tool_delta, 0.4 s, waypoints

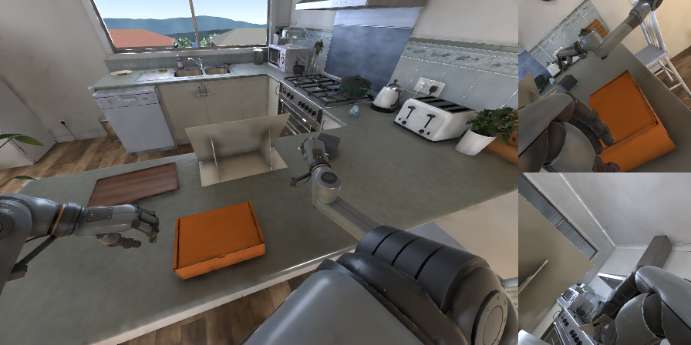R 177 388 562, 0 57 82, 0 -82 57, 0, tips 17 41 123, 24 53 125, 6 55 124, -14 43 57. L -291 417 210, 15 99 8, -88 17 -44, 20, tips 17 -28 124, 25 -65 125, 6 -65 124, -14 -66 121. Base. Head -38 42. Camera 562, 0 67 74, 100 0 0

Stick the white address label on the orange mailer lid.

R544471462500529479501t503512495i499493498m500497499r500500500 L500500500500500500501t500499500i500500500m500501500r500500500 B500500500 E501500
